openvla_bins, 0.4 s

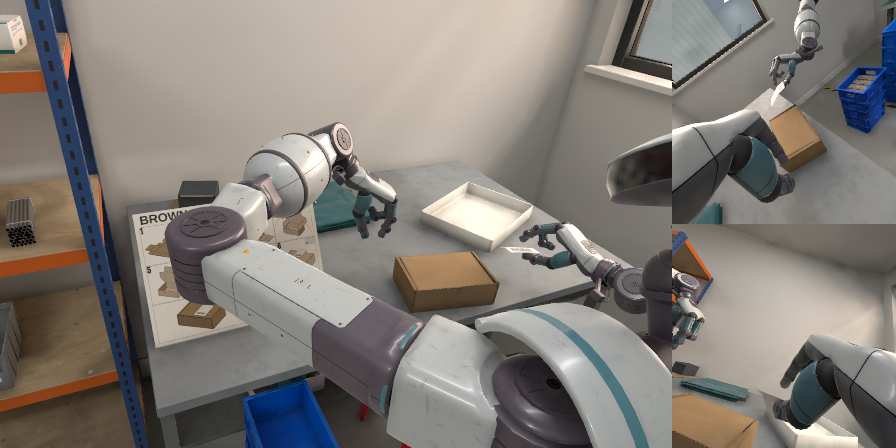R 485 57 1197, -62 11 78, -10 -99 7, 10, tips 21 36 153, 23 79 154, 9 55 93. L 93 17 1168, -4 86 50, -97 7 -21, 9, tips 22 -37 154, 23 -79 155, 9 -54 93. Base. Camera 800, 6 -86 -51

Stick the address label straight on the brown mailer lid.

86 126 130 128 123 125 20 128 128 128 128 128 128 128 128 128 128 128 128 128 128 128 19 128 128 128 128 128 128 128 128 128 128 128 128
